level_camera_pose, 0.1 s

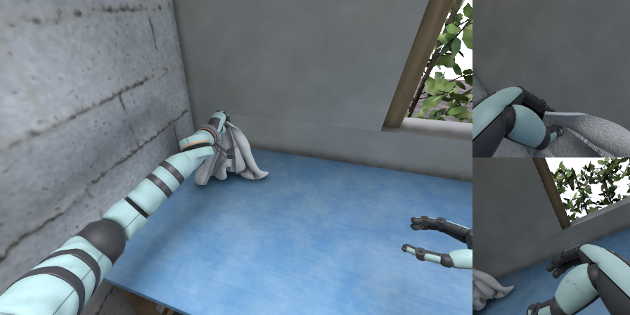R 286 342 233, -70 34 63, 67 0 74, 51, tips 12 7 105, 18 71 105, 3 71 105. L -49 348 668, 21 63 75, -17 78 -61, 1, tips 14 -36 102, 18 -49 105, 4 -50 104. Base. Head 20 29. Camera 1384, -3 58 81, 100 4 0
R572585308430534563567500574051t500500500i500500500m500500500 L488587417521563575483578439001t500500500i500500500m500500500 B500500500 E500500

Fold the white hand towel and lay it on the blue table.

L489579416523562575481578441000t505466477i498528484m500512494
